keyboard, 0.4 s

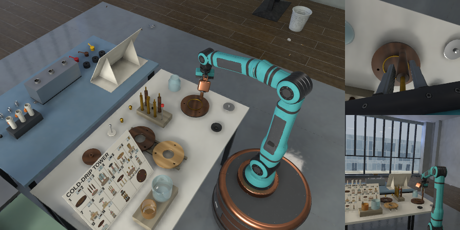R 221 1194 1305, 0 100 0, 100 0 -9, 31. Base. Camera 1340, 2 75 66, 100 -2 0

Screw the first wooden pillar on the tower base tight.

> d1 e10 x21
